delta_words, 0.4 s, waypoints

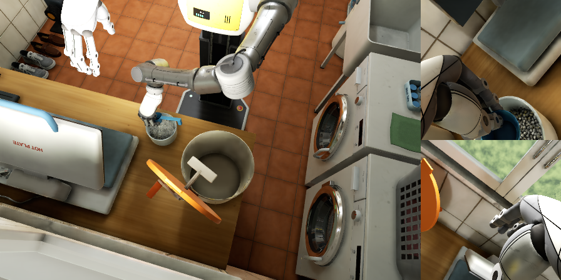R -234 486 428, 0 100 0, -27 0 -96, 104, tips 9 -10 133, 25 112 135, 7 113 135, -11 113 131. L -210 991 500, 13 99 -7, 48 -1 87, 0, tips 18 -44 134, 25 -58 135, 7 -58 135, -11 -53 132. Camera 1117, 3 92 38, 100 -3 0

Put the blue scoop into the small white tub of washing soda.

R right 0 tipaway 0 L right 4 down 46 away 1t499489496i498506498m499505498r500500500
